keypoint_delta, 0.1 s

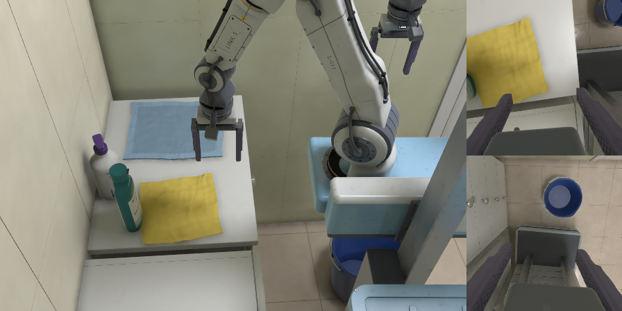R 362 735 947, 0 100 0, 100 0 -1, 80. L -37 843 769, 0 100 0, 100 0 -1, 80. Camera 1049, 0 74 67, 100 0 0

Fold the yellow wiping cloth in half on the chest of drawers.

R500501500 L500501500
